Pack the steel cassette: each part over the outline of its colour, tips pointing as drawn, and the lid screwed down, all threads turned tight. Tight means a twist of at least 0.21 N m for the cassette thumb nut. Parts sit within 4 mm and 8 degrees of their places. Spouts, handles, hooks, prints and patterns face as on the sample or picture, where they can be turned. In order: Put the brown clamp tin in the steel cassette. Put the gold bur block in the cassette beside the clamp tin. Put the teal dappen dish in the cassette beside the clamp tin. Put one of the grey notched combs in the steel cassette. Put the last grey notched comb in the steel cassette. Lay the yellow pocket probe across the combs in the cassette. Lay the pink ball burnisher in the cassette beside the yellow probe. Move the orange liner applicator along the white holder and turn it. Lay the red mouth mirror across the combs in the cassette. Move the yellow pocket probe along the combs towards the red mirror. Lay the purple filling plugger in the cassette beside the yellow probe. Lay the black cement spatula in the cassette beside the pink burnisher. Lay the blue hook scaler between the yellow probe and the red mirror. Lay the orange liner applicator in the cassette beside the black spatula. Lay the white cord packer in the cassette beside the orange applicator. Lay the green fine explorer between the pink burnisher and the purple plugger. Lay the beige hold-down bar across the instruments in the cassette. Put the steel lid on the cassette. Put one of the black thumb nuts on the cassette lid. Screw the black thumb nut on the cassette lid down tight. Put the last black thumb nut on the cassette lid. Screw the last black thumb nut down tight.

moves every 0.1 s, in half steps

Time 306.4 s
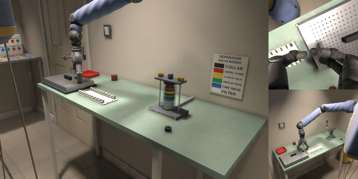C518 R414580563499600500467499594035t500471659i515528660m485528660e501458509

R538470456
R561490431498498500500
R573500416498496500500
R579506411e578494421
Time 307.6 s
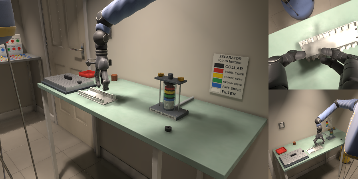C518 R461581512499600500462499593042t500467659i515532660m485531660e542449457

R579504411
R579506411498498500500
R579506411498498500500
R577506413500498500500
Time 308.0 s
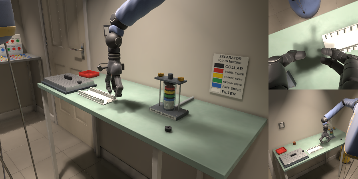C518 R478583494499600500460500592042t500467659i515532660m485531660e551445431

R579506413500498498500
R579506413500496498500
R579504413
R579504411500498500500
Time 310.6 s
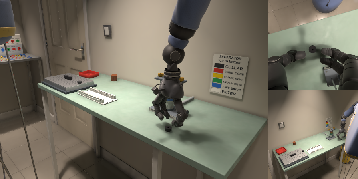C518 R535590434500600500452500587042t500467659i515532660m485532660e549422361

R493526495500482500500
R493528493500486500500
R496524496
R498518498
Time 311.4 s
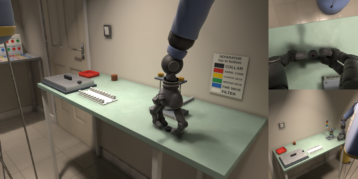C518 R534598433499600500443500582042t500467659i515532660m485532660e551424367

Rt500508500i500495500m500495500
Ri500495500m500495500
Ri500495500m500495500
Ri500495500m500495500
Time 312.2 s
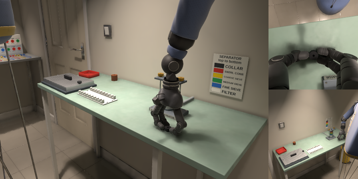C518 R534598433500600500443500582021t500477659i515520660m485520660e551424367

Rt500504500i500495500m500495500
Rt500499500i500495500m500500499
Rt500501498i500499499m500498499
Rt500505496i500497497m500496497
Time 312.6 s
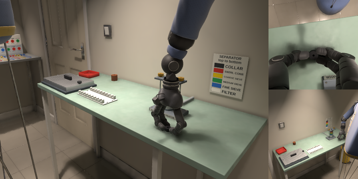C518 R534597433500600500443500582018t500477659i515517661m485518660e551424367

Rt500507496i500497497m500495498
hold
Rt500506498i500495498m500495498
hold
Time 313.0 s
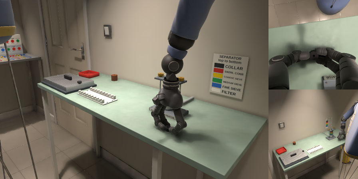C518 R534598433499600500443500582016t500479658i515517659m485517660e551424367

Rm500494498
Rt500506498
hold
Ri500494498
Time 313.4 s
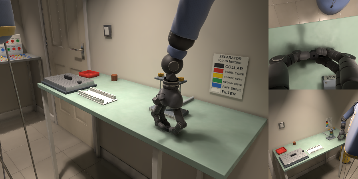C518 R534598433499600500443500582015t500479658i515517659m485517660e551424367

R498494498t500507497
R498484498
R496474500500498500500m500494497
R489468507500494500500
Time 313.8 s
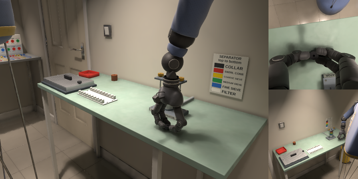C518 R534595433499600500443500582015t500479658i515516660m485517660e550423365

R482462516500488500500m500493497
R469454529500476500500
R453444545500466500500t500508496i500493497
R442436558500458500500e503508512
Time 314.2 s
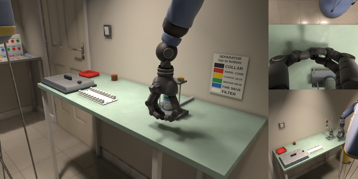C518 R528586439500600500430500571015t500479658i515516660m485516660e550422364

R435432567500450500500e507514523
R427442574500446500500e513522547
R422456579498442500500e518530573
R418476583498438500500
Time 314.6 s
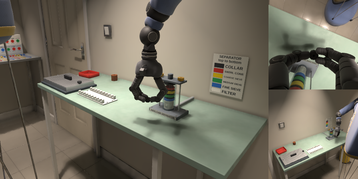C518 R513574454500600500408500539015t500479658i515516660m485516660e552427373

R417490585500438500500
R416498583500438500500
R416498581500436500500
R414496584500436500500
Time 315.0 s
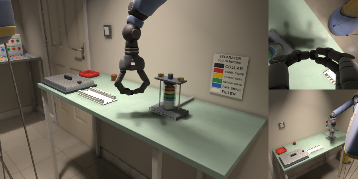C518 R496573473500600500400500492015t500479658i515516660m485516660e555435398

R414496582500438502500
R416498583500438502500
R416498581500438500500e479530627
R414498584500438500500e474526630
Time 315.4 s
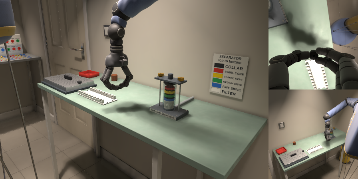C518 R478573491500600499415499448015t500479658i515516660m485516660e552443427

R416496583502438500500e467522622
R416498583502438500500e460522619
R416496581502436500500
R416498583500438500500
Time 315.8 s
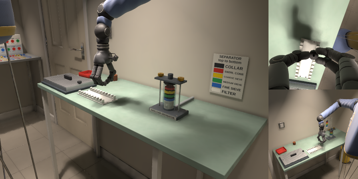C518 R462573507500600500443500418015t500479658i515516660m485516660e543448454

R416496583500438500500
R416498583502438500500e443510605
R418498581502438500500e440504599
R418498581502436500500e436502595
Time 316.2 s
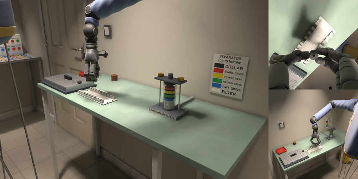C518 R443573528500600500492500400015t500479658i515516660m485516660e530451479

R416496583502436502500
R416498583500438502500
R416496583500438500500
R416496583502438500500
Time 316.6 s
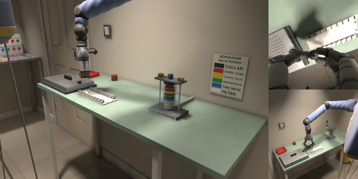C518 R425573547500600499539499408015t500479658i515516660m485516660e514451499

R416496581502436500500
R416498581502436502500e419488571
R416498581502438502500e411490570
R418496583504438500500e410492564
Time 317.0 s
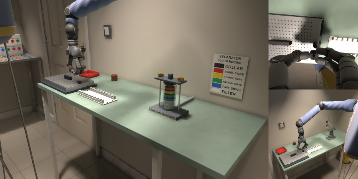C518 R407573565500600499577499436015t500479658i515516660m485516660e495449515

R416496583502436500500e406494560
R416496583502436502500e405486556
R416498583502436502500
R418500581502438500500
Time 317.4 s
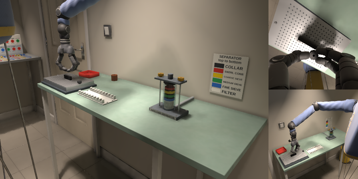C518 R392573581500600499596500473015t500479658i515516660m485516660e473446528

R416506581502438500500
R418514581504438502500
R422520579504440502500
R431522570502446500500
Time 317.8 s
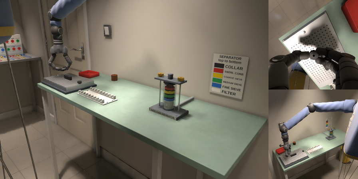C518 R372576601500600499597500524015t500479658i515516660m485516660e448445537

R442520558502454500500
R458514541504468502500
R474508523504480502500
R489502509
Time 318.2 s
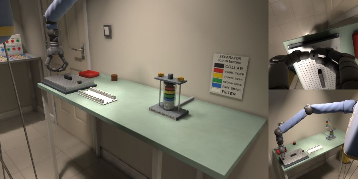C518 R363580611499600500588501548015t500479658i515516660m485516660e432446540

R496498500502498500500
hold
Rt500507497i500493496m500493496
R498498498
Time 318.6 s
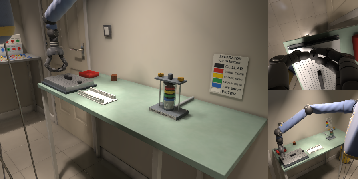C518 R362580611499600500587500549015t500479658i515516660m485516660e432446540

hold
R498498496
hold
R498498496
R498498496
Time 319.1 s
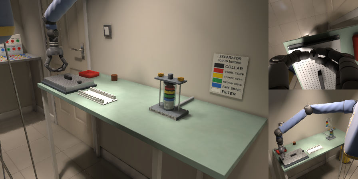C518 R362580611499600501587500549015t500479658i515516659m485516659e432446540

hold
hold
R498504500500490500500
R496512502500480500500
R496516504500480500500
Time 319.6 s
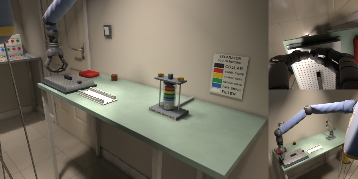C518 R362582611499600500583500555015t500479658i515516659m485516659e430447540

R496514504500482500500
R496512500
R498510498500496498500
R498508498
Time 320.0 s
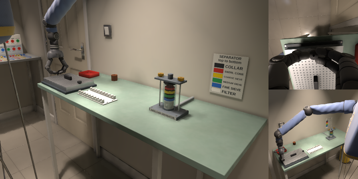C518 R362585612500600500579500562014t500479658i515516659m485516659e428448541

R498508496
R500506496
hold
hold
R500500498t500511495i500491496m500491496
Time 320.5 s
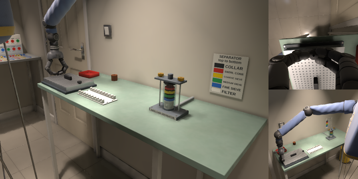C518 R362586612500600500578500562014t500479658i515516659m485516659e427449540

R502500500502504500500t500512495
R502500500500526500500i500490495
R502500500500552500500
R500500500500578500500
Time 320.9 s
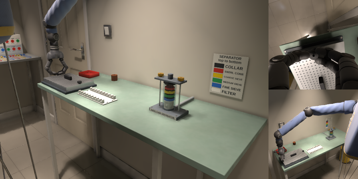C518 R362586613500600500592500540014t500479658i515515659m485515659e428451540

R500500500500598500500
R502500498500606500500
R502500498500608500500
R502500498500608498500
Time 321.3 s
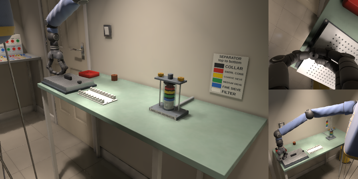C518 R362586613499600500594501465014t500479658i515515659m485515659e431459538

R502500498500608498500
R500500498500608500500
R500500498500610500500
R500500498498608500500
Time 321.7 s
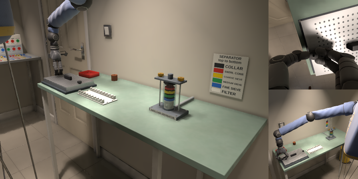C518 R362586613499600500540501408014t500479658i515515659m485515659e432467536

R500500496498604500500
R500500496500602498500
R500500496500604498500
R500500496500604500500
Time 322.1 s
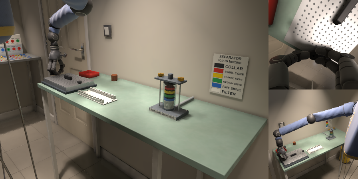C518 R362586613500600500465500406014t500479658i515515659m485515659e432474534

R500500496500602500500
R500500496498602500500
R498500498498604500500
R498500496500604500500
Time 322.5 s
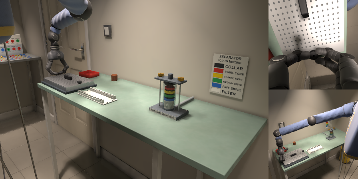C518 R362586613499600500415499447013t500480658i515515659m485515659e431480532

R498498498500602498500
R498500498500602500500
R496500498500602500500
R498498498500600500500
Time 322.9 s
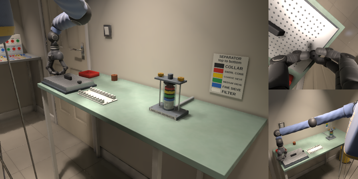C518 R362586612500600500402499520014t500480658i515516659m485515659e430485529

R498498498500598500500e486508499
R496498500500598500500e487496505
R498498500500598500500e490494505
R498498500500598500500e490498503
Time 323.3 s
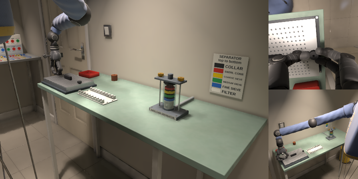C518 R362586612500600500447500585014t500480658i515515659m485515659e430486529

R498498500500598500500e488498503
R498498500500588500500e493486507
R498498500500572500500t500511494i500492496m500492496e497472512
R498498502500546500500t500505498i500496499m500496499e499470512
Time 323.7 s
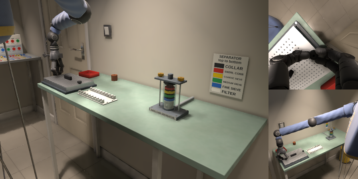C518 R362586612500600500504500600014t500479658i515515659m485515659e430484530

Rt500499500i500500501m500500501
Rt500499500i500502500m500502500e493484507
Rt500498500i500503500m500503500
Rt500497500i500505500m500505500
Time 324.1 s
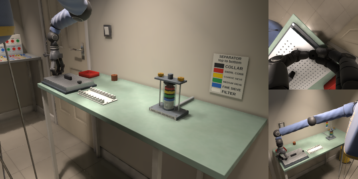C518 R362586613500600500508500600019t500476659i515518659m485518659e431480531

R498498498t500492501i500510500m500510500
Rt500492501
Rt500496500i500506501m500506501
Rt500501499
hold
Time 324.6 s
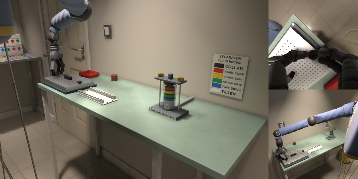C518 R362586613500600500507500600034t500471658i515527660m485527660e431480531

Ri500501500m500501500
hold
R498498498500482500500
R498496498500458500500
R498496498500432500500
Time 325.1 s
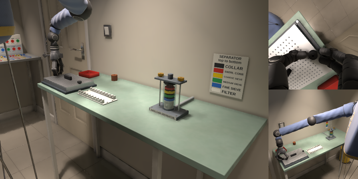C518 R362586613500600500486500599034t500471658i515527660m485527660e431479532

R500496498500412500500
R500498496500400500500
R498498496500398500500
R498496498500398502500
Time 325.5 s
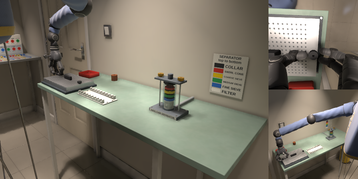C518 R362586613500600500423500564034t500471658i515528660m485527660e431475533

R498496498500398502500e495470511
R498498498500398500500
R498496498500398500500
R498496496500396500500
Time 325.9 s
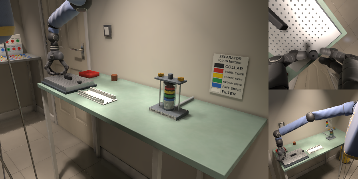C518 R362587613500600500400500503034t500471658i515528660m485527660e431468536

R500496498502394500500
R498498498502394500500e487464511
R500496498500394500500
R498496496500394500500
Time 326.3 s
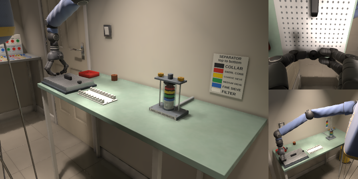C518 R362586613500600500435500424034t500471658i515528660m485527660e430460538

R498496498500394500500
R498496498500394500500
R500496498500392500500
R498498496500390502500e477460509
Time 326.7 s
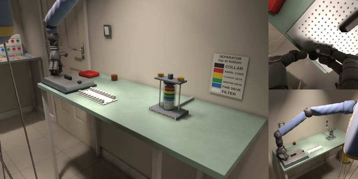C518 R362587613500600500509500400034t500471658i515528660m485527660e428452540

R498496496500388502500
R498494498502388500500
R500496498502390500500
R498498498500390500500
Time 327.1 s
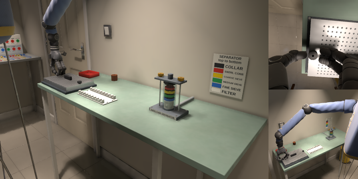C518 R362586613500600500580500440034t500471658i515528660m485527660e424442542

R498496498500388500500
R498498496500388502500
R498496496500388502500
R500496498502390500500
